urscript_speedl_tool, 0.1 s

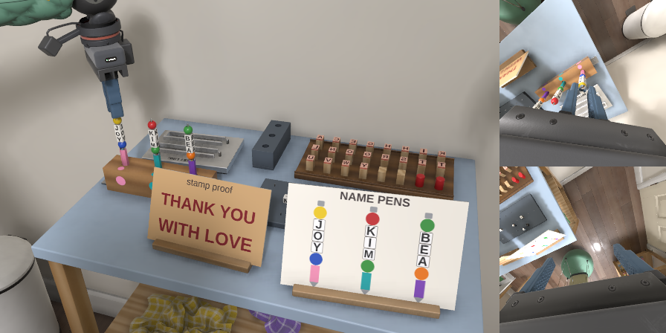R 355 225 443, 0 100 0, 85 0 -52, 110. L -251 385 810, 0 100 0, -44 0 90, 19. Camera 553, -2 54 84, 100 3 0

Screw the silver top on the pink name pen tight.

speedl(in_tool([0.000, 0.000, 0.000, 0.00, 0.00, 0.00]), a=5) # right
rq_move(0) # right
speedl(in_tool([-0.002, -0.003, 0.000, 0.00, -0.01, -2.05]), a=5) # left
rq_move(211) # left
